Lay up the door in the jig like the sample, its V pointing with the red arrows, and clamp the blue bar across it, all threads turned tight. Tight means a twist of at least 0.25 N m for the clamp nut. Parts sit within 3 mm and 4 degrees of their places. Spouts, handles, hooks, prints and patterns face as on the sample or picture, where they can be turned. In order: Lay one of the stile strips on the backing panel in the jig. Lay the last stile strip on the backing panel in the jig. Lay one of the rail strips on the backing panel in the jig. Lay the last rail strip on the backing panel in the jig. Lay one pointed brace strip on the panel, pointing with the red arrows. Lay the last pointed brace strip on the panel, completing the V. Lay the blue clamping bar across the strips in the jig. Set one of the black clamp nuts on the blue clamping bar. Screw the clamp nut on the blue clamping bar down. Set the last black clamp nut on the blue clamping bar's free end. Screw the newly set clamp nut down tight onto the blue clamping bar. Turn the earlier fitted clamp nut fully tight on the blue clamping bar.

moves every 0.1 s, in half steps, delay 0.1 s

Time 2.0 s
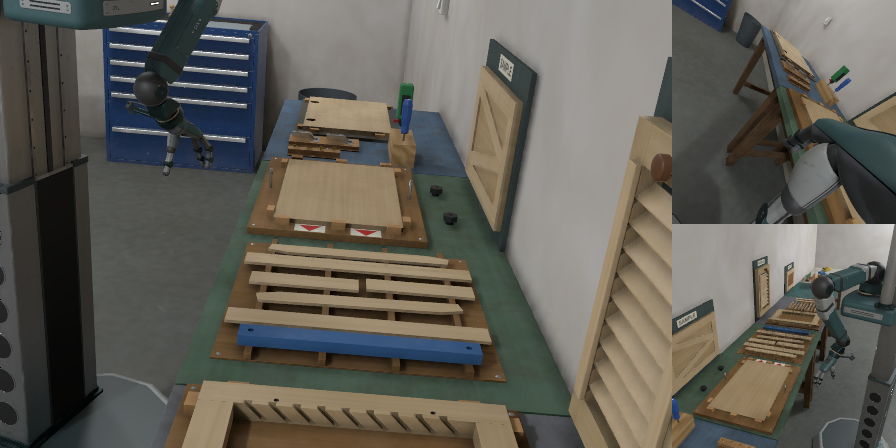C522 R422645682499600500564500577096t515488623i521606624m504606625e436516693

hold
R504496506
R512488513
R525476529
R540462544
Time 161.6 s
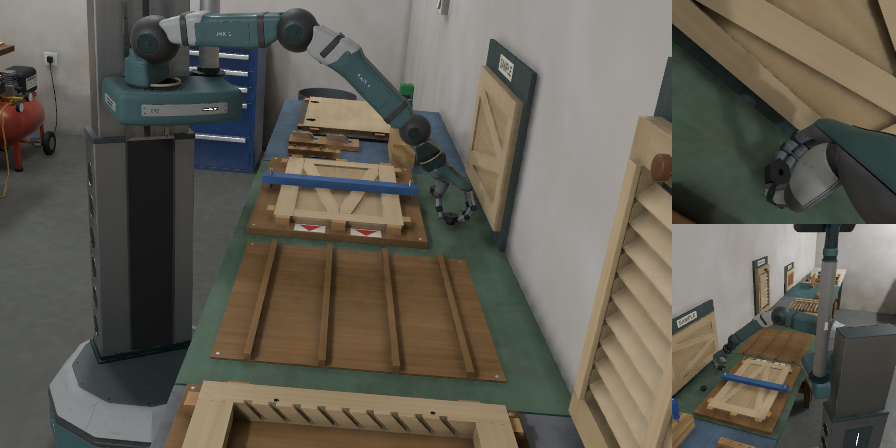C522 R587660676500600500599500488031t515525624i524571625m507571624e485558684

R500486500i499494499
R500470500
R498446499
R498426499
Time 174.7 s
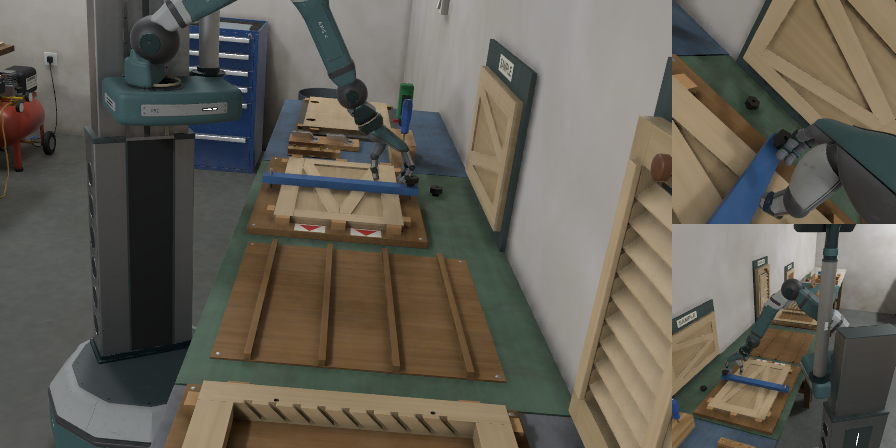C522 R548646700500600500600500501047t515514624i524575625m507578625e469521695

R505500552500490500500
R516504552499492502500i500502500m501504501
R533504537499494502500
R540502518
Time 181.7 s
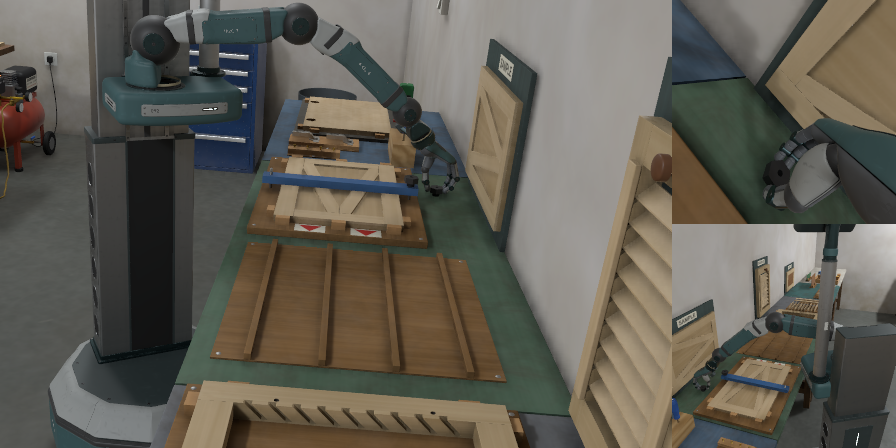C522 R584660727499600500599501515031t515523624i524569626m506569626e485557708

Rt501509498i499499499m500498498
hold
Rt500509498i500495499m500495498
Ri500494499m500494498
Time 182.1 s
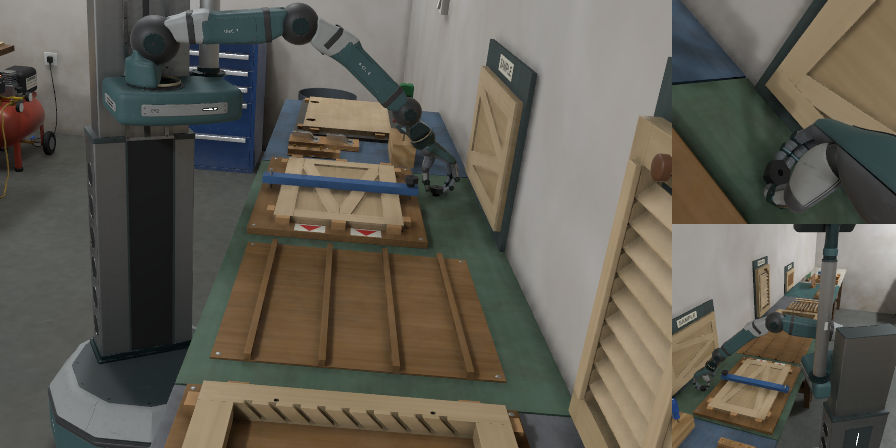C522 R584660727499600500599501515031t515524624i524570625m506570625e485557708

hold
hold
R498486499i499496499m500495499
R500470500
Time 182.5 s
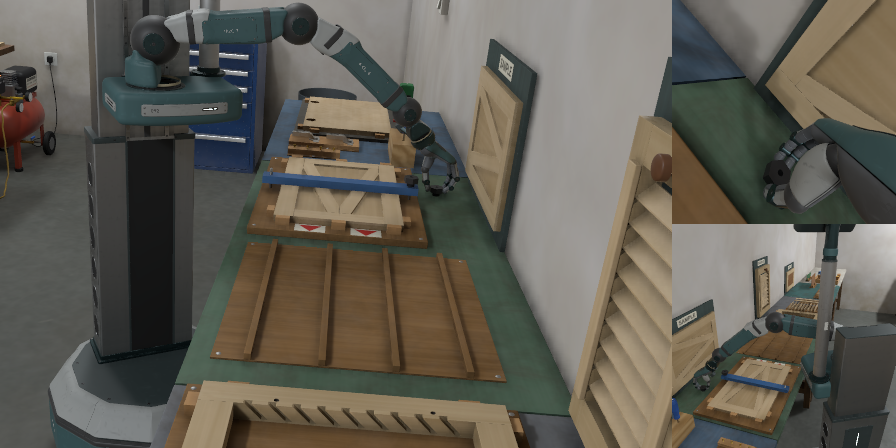C522 R584660727499600500599501515030t515524624i524569625m506569625e485557708

R500446500
R498428499
R498416499
R500418500
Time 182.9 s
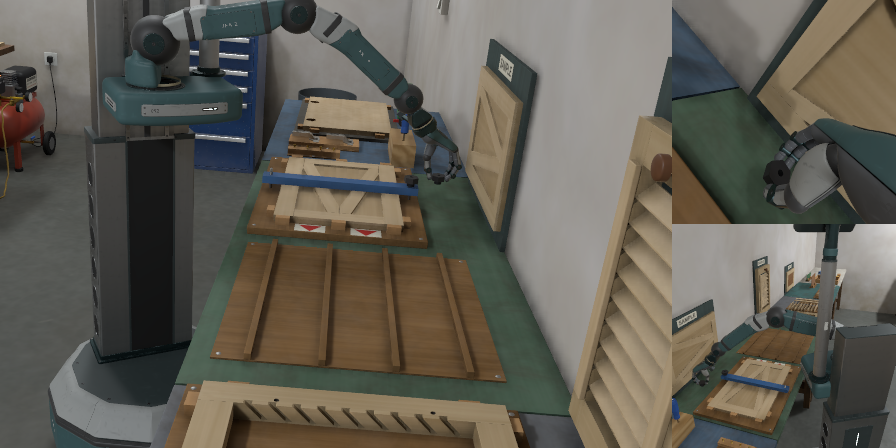C522 R584649727500600500599500515030t515524624i524569625m506569625e483549707

R500436500
R500460500
R500482500
R500494500
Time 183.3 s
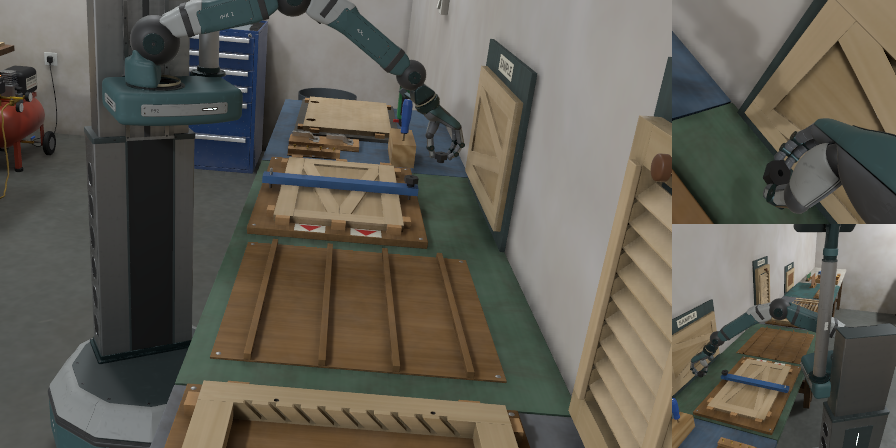C522 R584635727500600500599500515030t515524624i524569625m506569625e480541707

hold
hold
hold
B494500496
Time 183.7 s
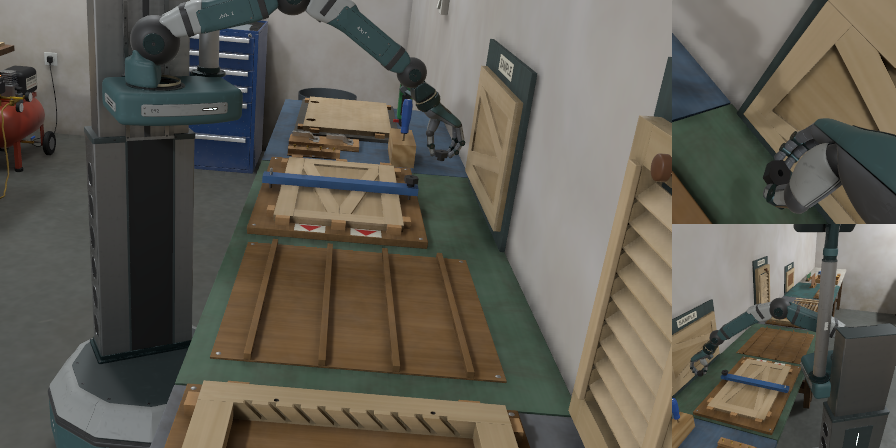C522 R584635727499600500599501515030t515524624i524569625m506569625e480540707

B483500489
B471501480
B461501473
R499500497 B451501468
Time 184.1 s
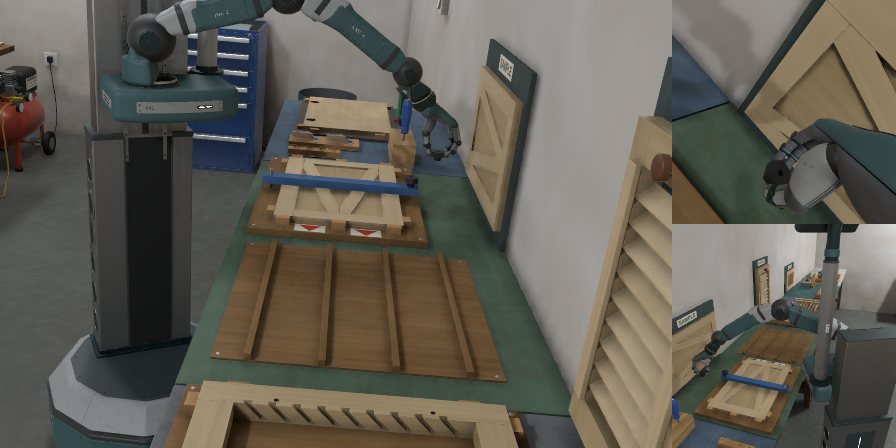C522 R581635727499600500599501511030t515524624i524569625m506569625e477540710

B444502463
B439502457
B436503457
B436503457
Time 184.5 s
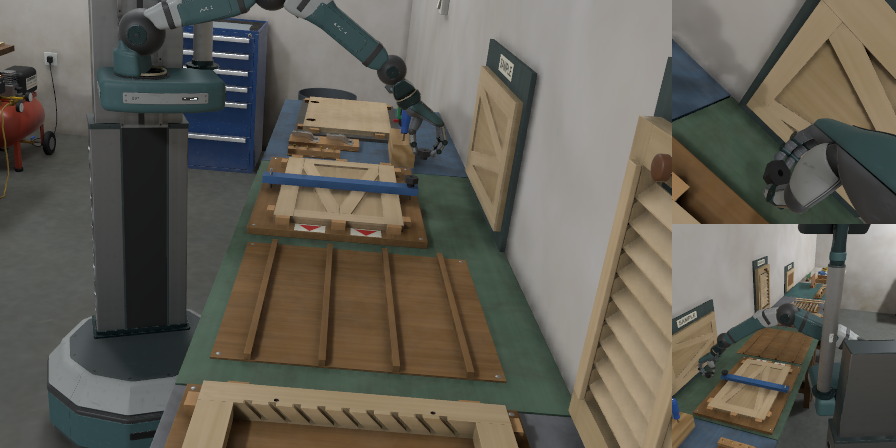C522 R571635728499600500600501499030t515524624i524569625m506569625e466540722

B437503459
B441502462
B447502466
B456501470
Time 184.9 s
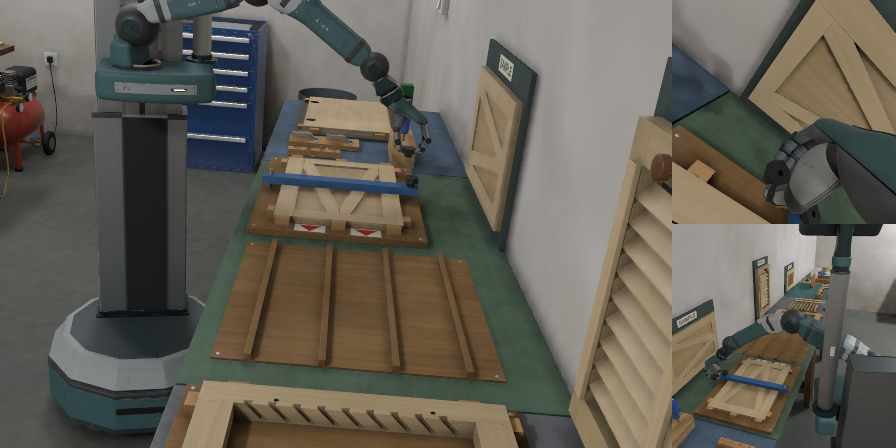C522 R561635730500600500599500487030t515524624i524569625m506569625e456540738

B465501477
R501500498 B476501484
R500500500 B488501492
R500500500
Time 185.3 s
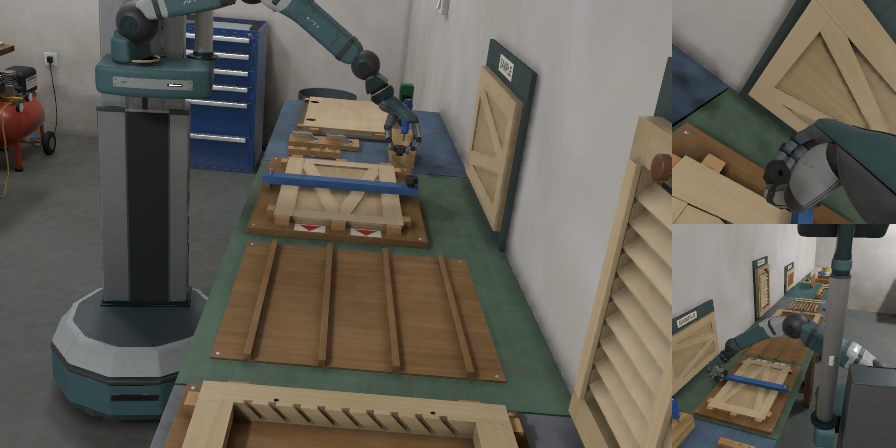C522 R556635732500600500598500480030t515524624i524569625m506569625e451540748

hold
hold
hold
hold
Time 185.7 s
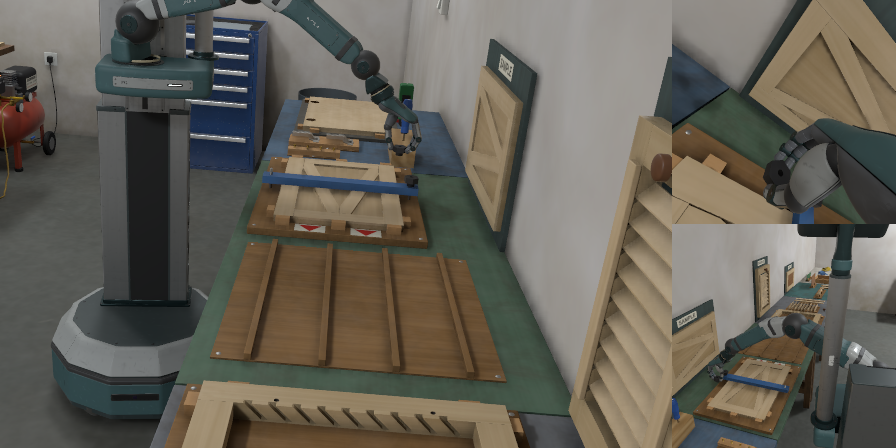C522 R557635732500600500598501480030t515524624i524569625m506569625e451540748

hold
R489500496 B500500500
R471500491500502500500
R448498484500504500500
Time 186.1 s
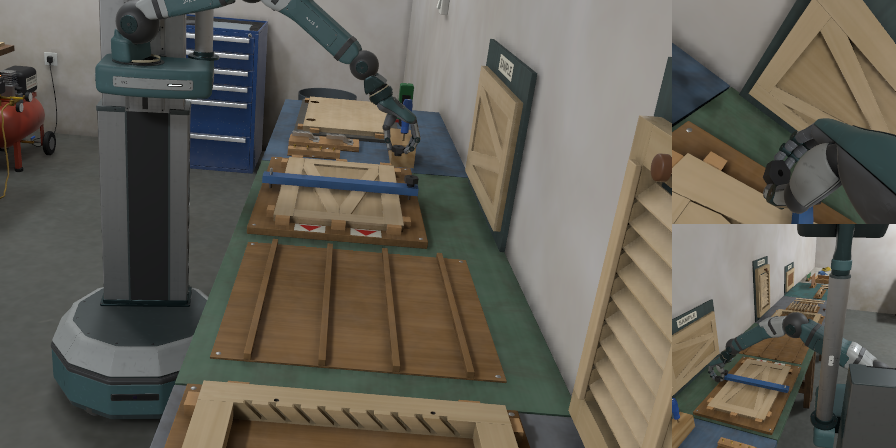C522 R555635731500600500598501480030t515524624i524569625m506569625e451539748

R428498475500506500500
R414498472500508500500
R407500469500510500500
R403500467500510500500
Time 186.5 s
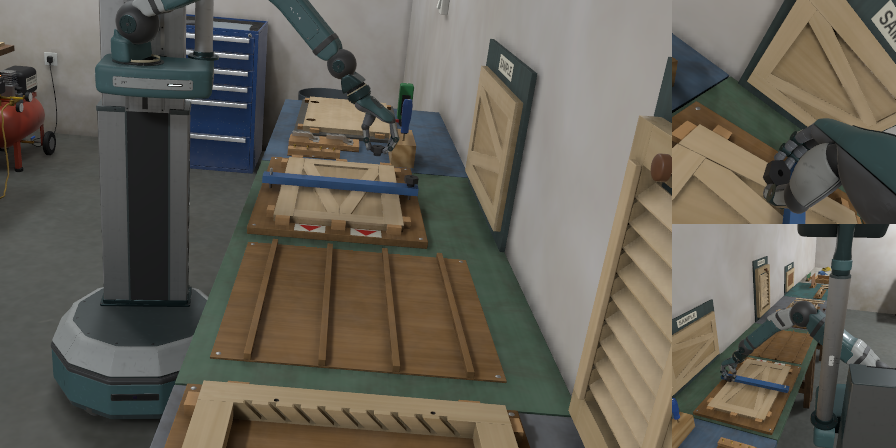C522 R539635726500600500597500475030t515524624i524569625m506569625e445528746

R404500466499510502500
R404500466501510503500
R404500466501512503500
R404500466499512502500
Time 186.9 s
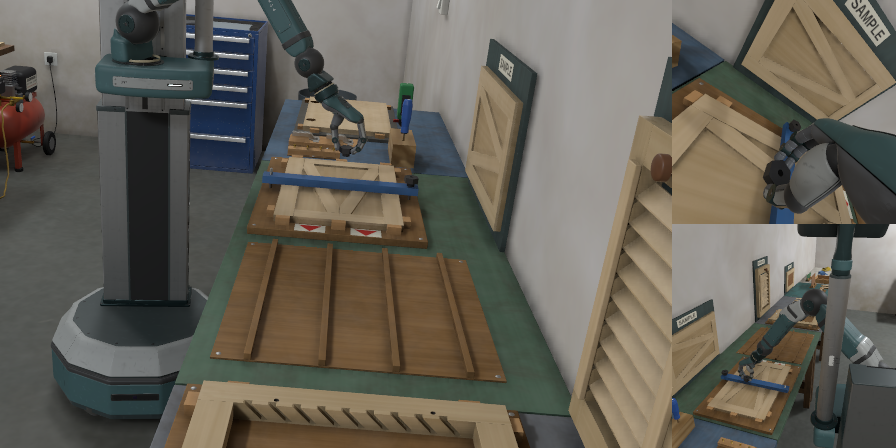C522 R518635719500600500595500467030t515524624i524569625m506569625e435517743

R404500466499512502500
R404500466500514500500
R404500466500514500500
R404500466499514502500
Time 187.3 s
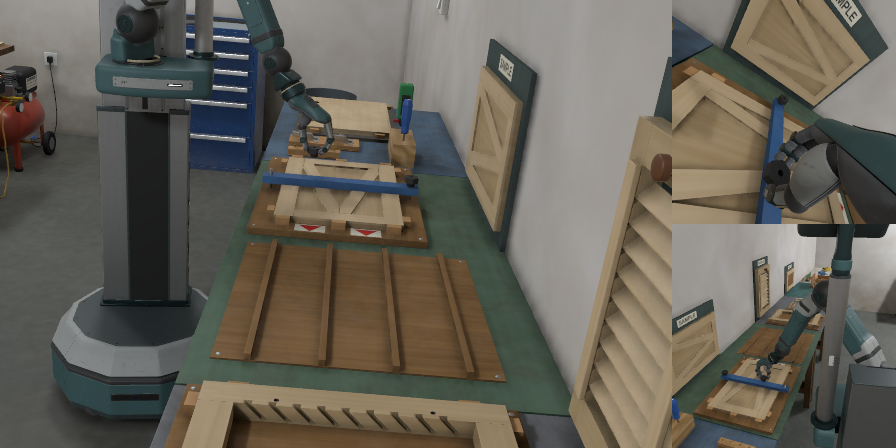C522 R497635712501600500591499458030t515524624i524569625m506569625e426509741

R406502466501516503500
R412508467501516503500
R423514471500514500500
R452520481500508500500
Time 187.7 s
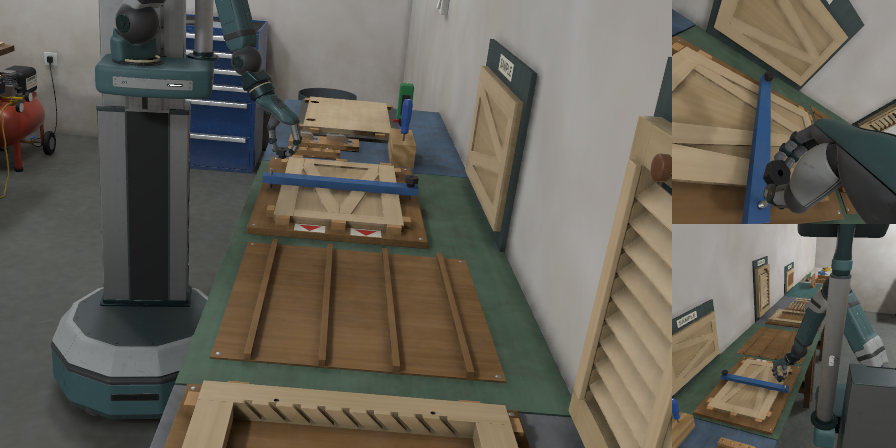C522 R478636705500600500585500448030t515524624i524569625m506569625e418504737

R478524489499504502500
hold
R499506497
hold
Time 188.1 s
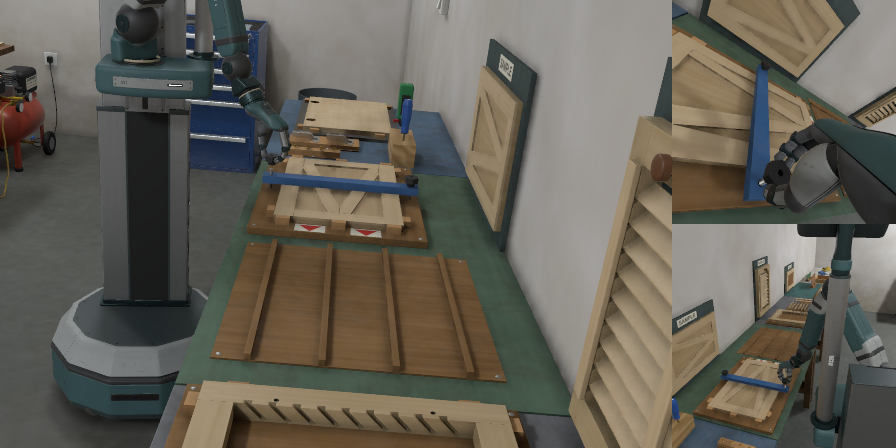C522 R473640704500600500584500445030t515524624i524569625m506569625e418506735

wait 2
R500502500
R500506500
R501508498
R501510498
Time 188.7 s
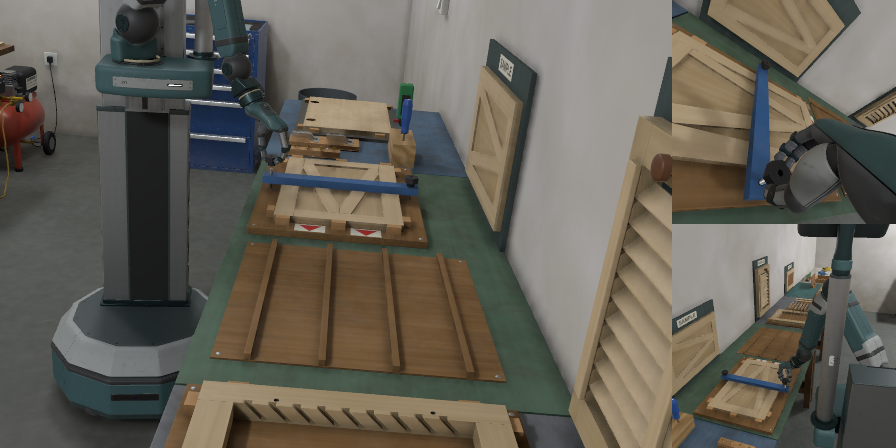C522 R473640703500600500584500445030t515524624i524569625m506569625e419506734

R500510500t499509498i500497500
R500510500
R500510500
R500500500
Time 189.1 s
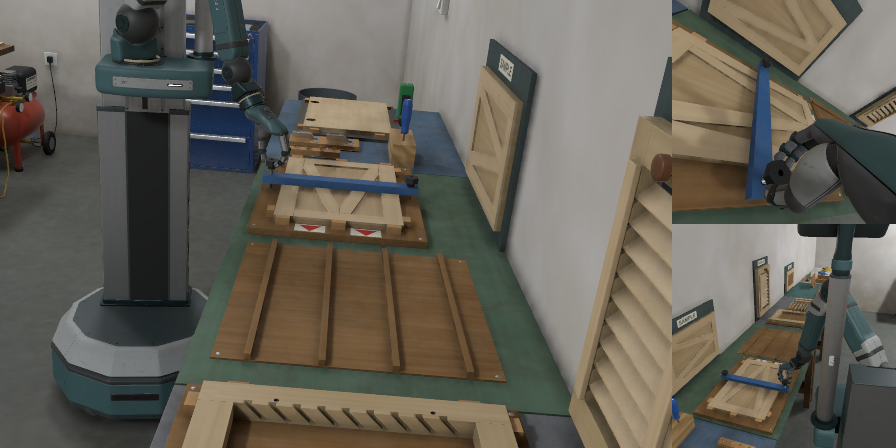C522 R473642703500600500584500445030t514524624i524569625m506569625e420508733

R500498500500500500500
hold
hold
hold
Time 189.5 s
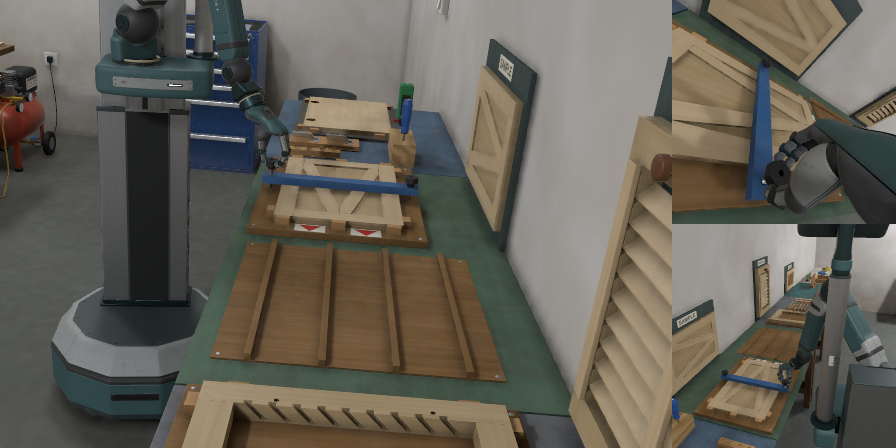C522 R473642703500600500584500445030t514524624i524569625m506569625e420508733

Rt502509498m500494498
hold
Rt502514497i499494499m499492497
R500502500t501515496i499494498m499491497
